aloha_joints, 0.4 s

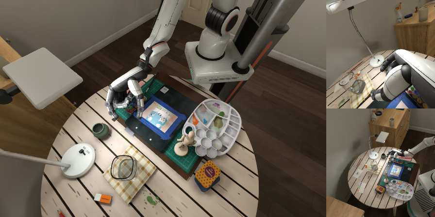R joints -30 15 134 -15 -36 95, 524 399 134, 3 83 -56, 99 -9 -9, 49, tips 22 15 177, 22 109 172, 9 62 105, -14 57 94, -30 56 85. Torso joints 429. Camera 402 651 596, -5 -50 -86, -99 10 0
[-0.527, 0.260, 2.346, -0.267, -0.620, 1.662, 0.36, 0.022, 0.015, 0.177, 0.022, 0.109, 0.172, 0.009, 0.062, 0.105, -0.014, 0.057, 0.094, -0.030, 0.056, 0.085, 0.429]

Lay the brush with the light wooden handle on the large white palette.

[-0.481, 0.159, 2.349, -0.442, -0.316, 1.595, 0.19, 0.023, 0.030, 0.159, 0.025, 0.091, 0.157, 0.009, 0.062, 0.106, -0.014, 0.057, 0.094, -0.029, 0.056, 0.085, 0.429]
